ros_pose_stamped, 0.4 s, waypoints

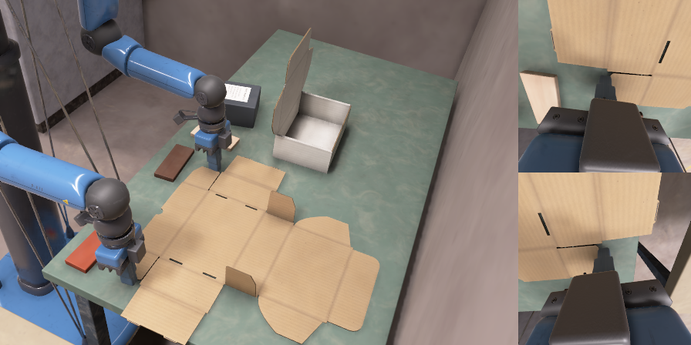R 377 -213 15, 9 0 -100, 6 -100 1, 0. L 386 180 15, 9 -1 -100, -10 -99 0, 0. Base. Camera 777 -708 888, -21 71 -67, 92 37 9
right_pose: {position: {x: 0.3772, y: -0.2126, z: 0.0145}, orientation: {x: 0.998, y: 0.032, z: 0.047, w: 0.003}}
right_gripper: {position: 0.0000}
left_pose: {position: {x: 0.3857, y: 0.1805, z: 0.0153}, orientation: {x: 0.998, y: -0.052, z: 0.046, w: 0.001}}
left_gripper: {position: 0.0000}
base: {forward: 0.0000, left: 0.0000, turn_left: 0.000}

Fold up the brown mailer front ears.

right_pose: {position: {x: 0.3742, y: -0.2037, z: 0.0319}, orientation: {x: 0.980, y: 0.012, z: 0.172, w: -0.101}}
right_gripper: {position: 0.0003}
left_pose: {position: {x: 0.3823, y: 0.1717, z: 0.0327}, orientation: {x: 0.979, y: -0.035, z: 0.170, w: 0.106}}
base: {forward: 0.0002, left: 0.0000, turn_left: 0.000}
